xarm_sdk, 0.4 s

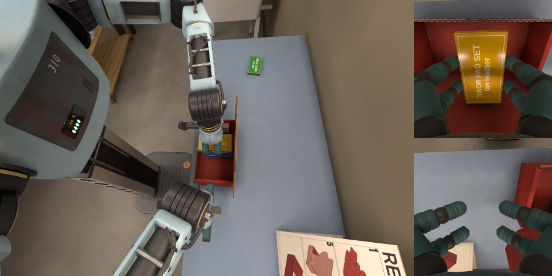R 383 -195 130, 0 0 -100, 2 100 0, 34, tips 19 -25 109, 19 25 110, -19 25 110, -19 -25 109. L 400 18 108, 1 0 -100, 3 100 0, 52, tips 19 33 131, 19 -36 131, -19 -34 131, -19 34 131. Base. Camera 458 -211 682, -13 39 -91, 99 6 -12
right.set_servo_cartesian([382.6, -195.3, 130.4, -180.0, 0.2, 178.8])
right.set_gripper_position(258)
right.move_thumb(18.6, -25.1, 109.3)
right.move_index(18.6, 25.0, 110.0)
right.move_middle(-18.6, 24.8, 109.9)
right.move_ring(-18.6, -25.0, 109.3)
left.set_servo_cartesian([400.0, 17.7, 107.7, 179.9, 0.3, 178.2])
left.set_gripper_position(399)
left.move_thumb(18.6, 32.9, 131.0)
left.move_index(18.6, -35.7, 131.2)
left.move_middle(-18.6, -34.3, 131.0)
left.move_ring(-18.6, 34.3, 131.2)
base.move(0.0, 0.0, 0.0)

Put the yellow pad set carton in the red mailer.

right.set_servo_cartesian([382.8, -195.1, 130.4, -180.0, 0.2, 178.8])
right.set_gripper_position(261)
right.move_thumb(18.5, -25.2, 109.4)
right.move_index(18.6, 24.9, 110.2)
right.move_middle(-18.6, 25.2, 110.4)
right.move_ring(-18.6, -25.0, 109.4)
left.set_servo_cartesian([404.6, 18.8, 55.2, 180.0, 0.4, 178.2])
left.set_gripper_position(285)
left.move_thumb(18.5, 24.5, 130.1)
left.move_index(18.6, -22.8, 129.5)
left.move_middle(-18.6, -20.5, 129.2)
left.move_ring(-18.6, 21.7, 129.4)
base.move(0.1, 0.0, 0.0)
